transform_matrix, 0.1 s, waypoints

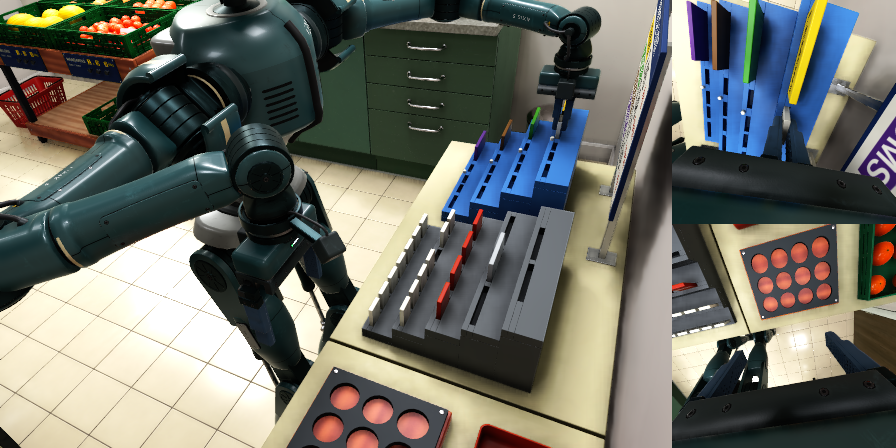R 299 -348 283, 0 0 -100, 0 -100 0, 110. L 530 393 184, 1 -1 -100, 100 0 1, 7. Base. Camera 589 -691 756, -41 66 -63, 89 45 -10
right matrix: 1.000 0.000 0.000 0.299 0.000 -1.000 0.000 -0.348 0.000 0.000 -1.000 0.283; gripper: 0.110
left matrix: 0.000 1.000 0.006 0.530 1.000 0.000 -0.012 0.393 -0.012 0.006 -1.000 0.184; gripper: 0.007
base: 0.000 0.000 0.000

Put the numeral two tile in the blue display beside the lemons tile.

right matrix: 1.000 0.000 0.000 0.300 0.000 -1.000 0.000 -0.348 0.000 0.000 -1.000 0.283
left matrix: 0.011 1.000 0.000 0.530 1.000 -0.011 -0.010 0.393 -0.010 0.000 -1.000 0.185; gripper: 0.022
